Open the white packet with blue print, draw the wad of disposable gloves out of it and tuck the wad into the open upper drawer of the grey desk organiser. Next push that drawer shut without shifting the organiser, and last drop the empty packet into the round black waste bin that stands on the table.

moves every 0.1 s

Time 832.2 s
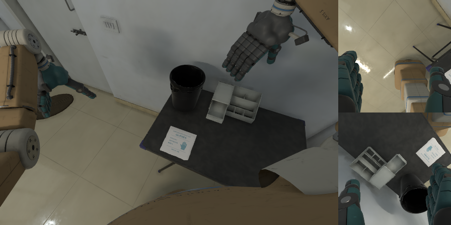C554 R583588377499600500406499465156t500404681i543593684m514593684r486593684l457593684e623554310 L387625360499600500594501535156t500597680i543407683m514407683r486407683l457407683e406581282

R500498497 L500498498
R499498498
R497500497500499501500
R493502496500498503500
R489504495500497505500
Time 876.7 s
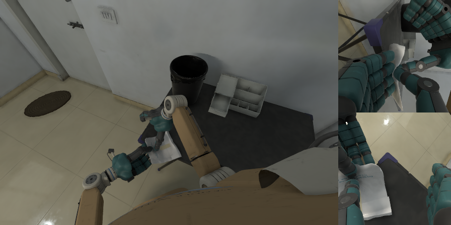C554 R480675350459591505473483595156t500403680i543593683m514593683r486593683l457593683e539621270 L473681322575522562517402513000t500511680i543490684m514490684r486490684l457490684e448623215

R500498500501500500500
R500499499
hold
hold
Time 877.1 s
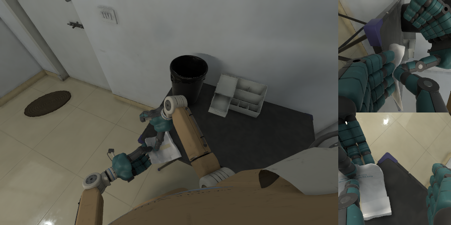C554 R480675350459591506473482594156t500403680i543593683m514593683r486593683l457593683e539621270 L473681322575522562517402513000t500511680i543490684m514490684r486490684l457490684e448623215

R500500499
R500501500
R500502500
R501501499
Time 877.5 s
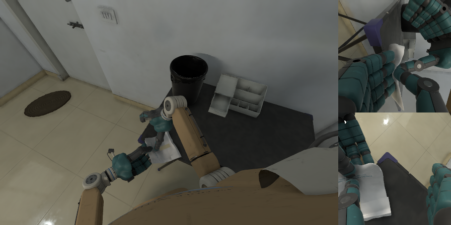C554 R480677350459591505473482594156t500403680i543593683m514593683r486593683l457593683e539621270 L473681322575522562517402513000t500511680i543490684m514490684r486490684l457490684e448623215

R501501499
R500502499
R500502499
R500502499
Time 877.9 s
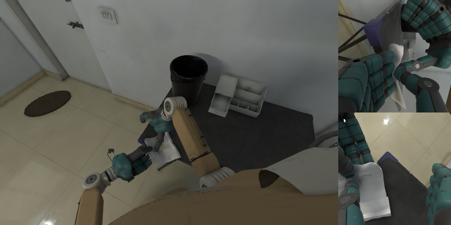C554 R480678350459591505473482594156t500403680i543593683m514593683r486593683l457593683e539621270 L473681322575522562517402513000t500511680i543490684m514490684r486490684l457490684e448623215

R501502499
R501502499
R500498499
hold
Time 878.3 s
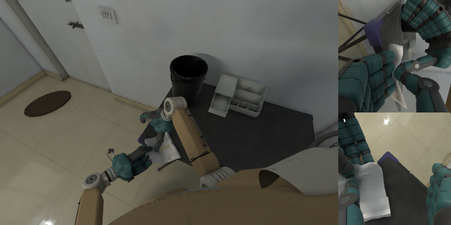C554 R480678350459591505473483595156t500403680i543593683m514593683r486593683l457593683e539621270 L473681322575522562517402513000t500511680i543490684m514490684r486490684l457490684e448623215

hold
hold
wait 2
R502499500t500501500
R503499501
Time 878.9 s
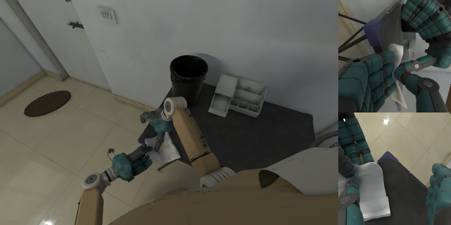C554 R480678350459591505473482595156t500404680i543593683m514593683r486593683l457593683e539621270 L473681322575522562517402513000t500511680i543490684m514490684r486490684l457490684e448623215

R504499501
R504498501
R504498501t500500501
R504499500
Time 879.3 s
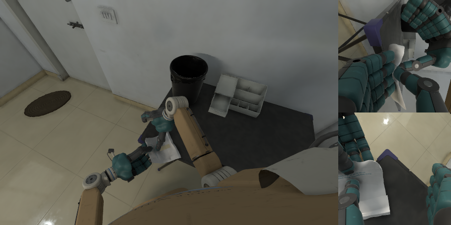C554 R481678351459591505473482595156t500404680i543593683m514593683r486593683l457593683e540621271 L473681322575522562517402513000t500511680i543490684m514490684r486490684l457490684e448623215

hold
hold
hold
R502491500
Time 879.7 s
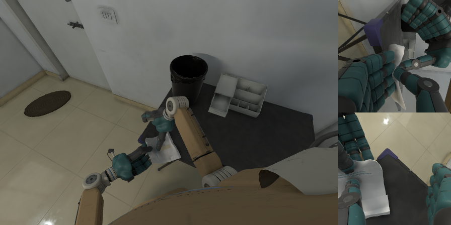C554 R482678351459591505473482595156t500404681i543593683m514593683r486593683l457593683e541621271 L473681322575522562517402513000t500511680i543490684m514490684r486490684l457490684e448623215

R503484500
R504481501500501500500
R504484500499502500500t500502500i500497500m500497500r500497500l500497500
R505486501498505500500t500508499i500491500m500491500r500491500l500491500
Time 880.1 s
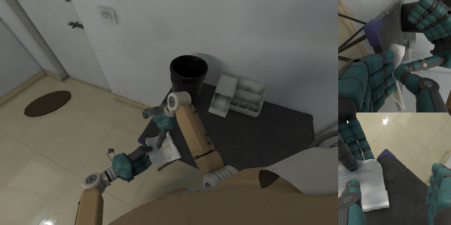C554 R483672351459591506474483595156t500404681i543592684m514592684r486592684l457592684e542621271 L473681322575522562517402513000t500511680i543490684m514490684r486490684l457490684e448623215

R507488501497508499500t500511499i500488500m500488500r500488500l500488500
R508489502496511498500t500510499i500488500m500488500r500488500l500488500
R509491502495514497500t500509499i500489500m500489500r500489500l500489500
R509492502495515497500t500510499i500489500m500489500r500489500l500489500
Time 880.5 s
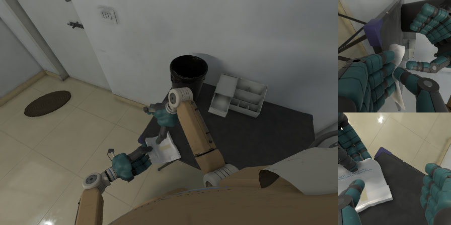C554 R487667352464593507493490599133t500417681i543576684m514576684r486576684l457576684e542621272 L472681322575522562517402513000t500511680i543490684m514490684r486490684l457490684e448623215

R509493501495515497500t500510500i500489500m500489500r500489500l500489500
R508494501495514497500t500511500i500489500m500489500r500489500l500489500
R508495501495513497500t500511500i500489500m500489500r500489500l500489500
R507495501495513498500t500511500i500489500m500489500r500489500l500489500
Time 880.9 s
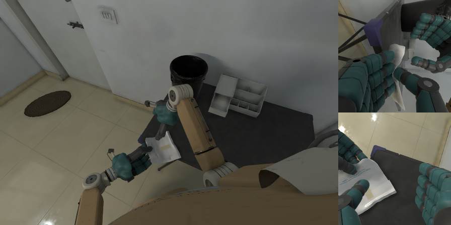C554 R491665353469595507514497599109t500428681i543563684m514563684r486563684l457563684e542621274 L472681322575522562517402513000t500511680i543490684m514490684r486490684l457490684e448623215

R506495500496513498500t500511500i500489500m500489500r500489500l500489500
R506495500496513498500t500511500i500489500m500489500r500489500l500489500
R505495500495513498500t500511500i500489500m500489500r500489500l500489500
R506496500495514498500t500511500i500488500m500488500r500488500l500488500
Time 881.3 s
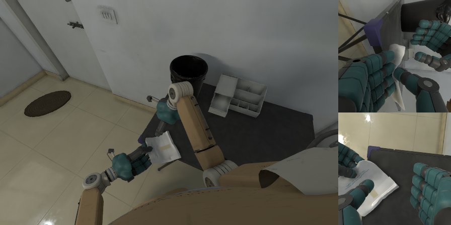C554 R493664354474596507534503594085t500440681i543550684m514550684r486550684l457550684e542620275 L472681322575522562517402513000t500511680i543490684m514490684r486490684l457490684e448623215

R506497500496514498500t500511500i500488500m500488500r500488500l500488500
R505497499495515498500t500511500i500495500m500495500r500495500l500495500
R504497499495515499500t500511500i500495500m500495500r500495500l500495500
R505498499495516499500t500502499i500498499m500498499r500498499l500498499
